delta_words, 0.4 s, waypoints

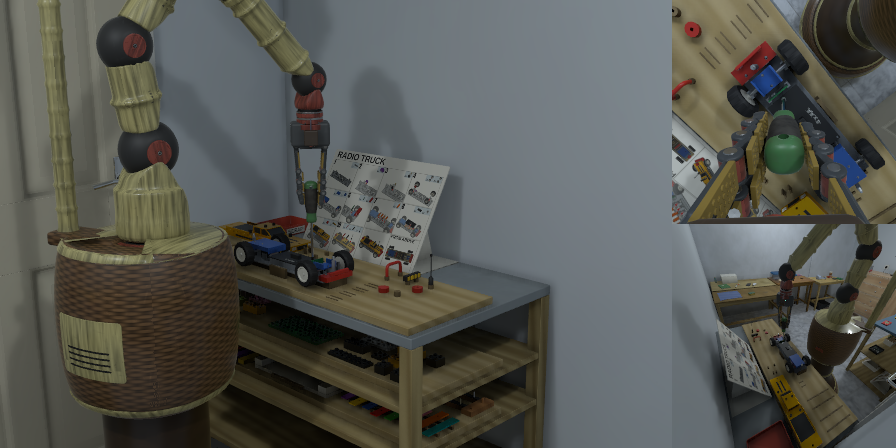R -67 470 2142, 0 100 -1, -100 0 -9, 31. Camera 697, 0 25 97, 100 1 0

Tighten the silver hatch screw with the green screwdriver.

R up 5 ccw 23 close 30
